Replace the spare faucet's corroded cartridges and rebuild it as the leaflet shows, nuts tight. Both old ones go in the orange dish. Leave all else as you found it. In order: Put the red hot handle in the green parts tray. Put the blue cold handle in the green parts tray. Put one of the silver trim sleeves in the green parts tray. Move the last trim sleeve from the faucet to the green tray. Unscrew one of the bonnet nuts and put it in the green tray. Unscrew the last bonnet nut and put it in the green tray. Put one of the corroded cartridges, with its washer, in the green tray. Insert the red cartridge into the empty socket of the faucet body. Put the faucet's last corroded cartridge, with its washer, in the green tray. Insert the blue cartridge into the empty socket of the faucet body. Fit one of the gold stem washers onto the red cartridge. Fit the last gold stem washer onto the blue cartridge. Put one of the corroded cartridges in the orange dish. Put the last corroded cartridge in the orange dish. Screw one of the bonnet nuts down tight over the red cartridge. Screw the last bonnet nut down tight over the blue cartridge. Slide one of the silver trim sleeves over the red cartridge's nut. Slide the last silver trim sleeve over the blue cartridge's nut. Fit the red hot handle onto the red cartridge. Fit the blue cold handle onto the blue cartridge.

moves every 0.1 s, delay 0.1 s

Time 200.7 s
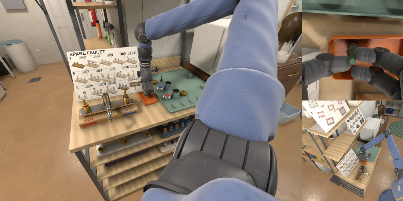C537 R492621429500600499538499407001t500487658i515511660m485509659e587494390 E444537

Rt500502500
R500499499t500501500i500499500
Rt500499500i500501500m500501500
Rt500497500i500502500m500503500
R500498499t500496500i500504500m500504500
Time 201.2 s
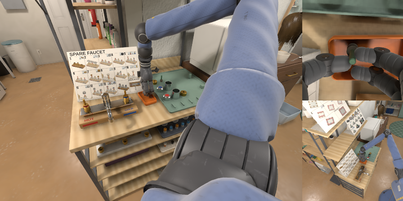C537 R492622429500600500538500407001t500487659i515512660m485509659e587495391 E444537

R500494498t500495500i500505500m500505500
R500483498t500495500i500506500m500508501
R501473499
R504469505e500484491
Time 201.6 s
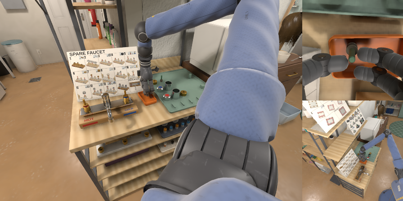C537 R492619429500600499538500407011t500481659i515517660m485514660e587493389 E444537

R508472512m500502500
R515480526
R523489539
R527495545
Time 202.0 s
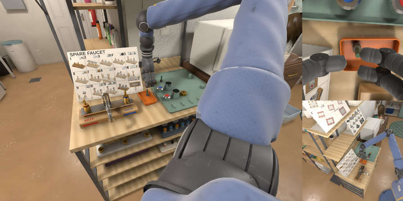C537 R495609434500600500538500407017t500479658i515519660m485519660e588487386 E444537

R527497547
R527497547
R527498547
R527500545
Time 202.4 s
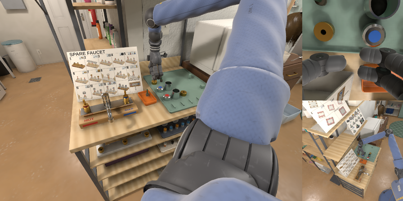C537 R507607456499600498538499407017t500479659i515519660m485519660e587487386 E444537

R525503543
R519509532
R512514519
R505510507
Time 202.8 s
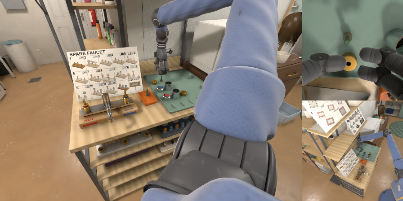C537 R517609474500600498538499407017t500479659i515519660m485519660e582489390 E444537

hold
hold
hold
hold
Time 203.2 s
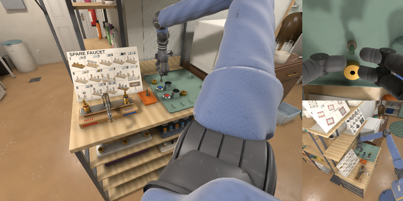C537 R519612476500600499538499407017t500479659i515519660m485519660e582491391 E444537

R499509499501501500500
R498517499
R499520498
R500517499
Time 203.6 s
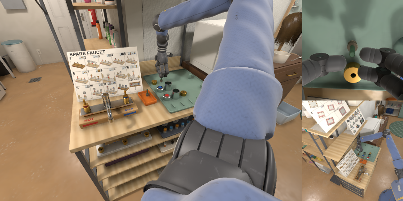C537 R518616477500600500537500407017t500479659i515519660m485519660e582493392 E444537

R500509499
hold
hold
hold
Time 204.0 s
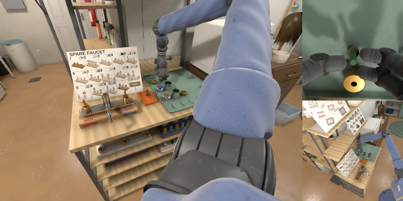C537 R518622477500600500537500407017t500479659i515519660m485519660e582496393 E444537

Rt500505500i500495500m500496500
Rt500506500m500495500
R500498498i500495500m500495500
Rt500504500i500494500m500495500
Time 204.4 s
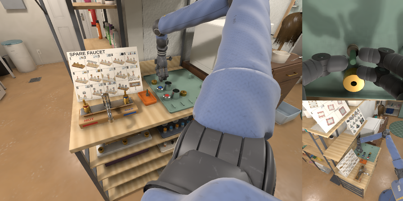C537 R518622477500600500537500407013t500482659i515517660m485517660e582496393 E444537

Rt500503500i500495500m500495500
Rt500503500i500494500m500495500
Rt500499500i500500499m500495500
Rt500500499i500498498m500500499
